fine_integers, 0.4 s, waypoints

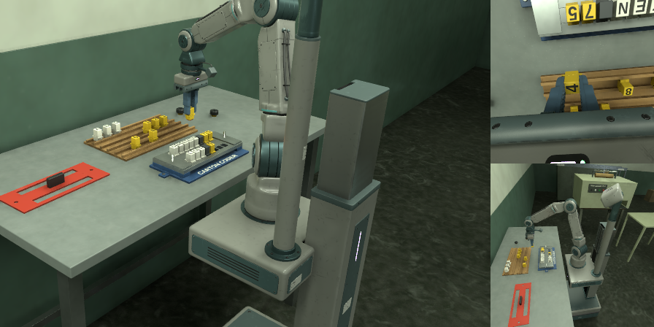R 473 -130 109, 1 0 -100, 0 100 0, 19. Base. Camera -621 1141 723, 51 -75 -43, -81 -59 7
47257,-12980,10880,25,31337,1,1871,0,0,0

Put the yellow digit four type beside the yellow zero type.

39508,-10214,10928,-13957,28075,-32,886,23,-4,6
